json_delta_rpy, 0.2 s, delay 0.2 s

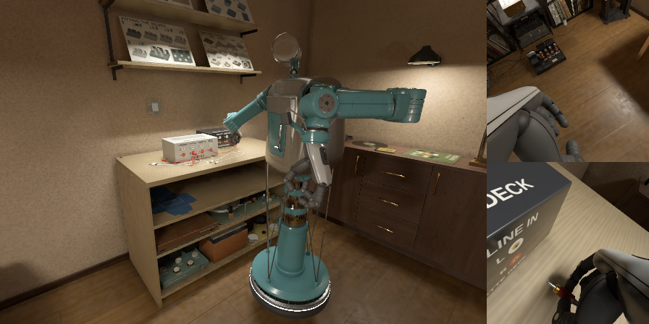R 166 -716 864, 34 0 -94, -87 -38 -31, 2, tips 18 34 106, 20 56 108, 6 45 62. L 336 593 1028, 43 -33 -84, 38 -78 50, 12, tips 17 -28 106, 17 -66 108, 6 -44 74. Base. Camera 599 1067 1276, -26 -92 -29, -96 27 1

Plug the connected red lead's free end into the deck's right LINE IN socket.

{"right": {"position": {"x": 4.1, "y": -9.4, "z": -0.1}, "rotation": {"roll": -0.8, "pitch": -0.1, "yaw": 0.0}, "grip": 0.00}}
